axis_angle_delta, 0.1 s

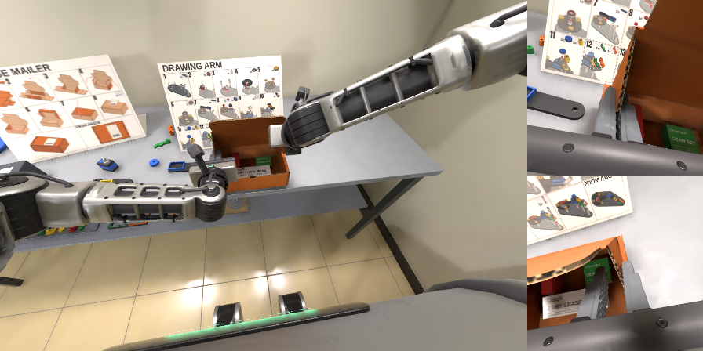R 498 -124 152, 67 0 -74, -2 -100 -1, 18. L 509 76 117, 96 2 -27, 3 -100 2, 2. Base. Head -8 52. Camera 115 -10 491, 61 -9 -78, -14 -99 0

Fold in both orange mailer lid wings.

right position: -2.1 -0.3 3.6; rotation: -0.51 0.18 0.84 4.7; gripper: 2.1
left position: 0.0 0.0 -0.1; rotation: 0.16 0.98 0.08 0.5; gripper: 0.0
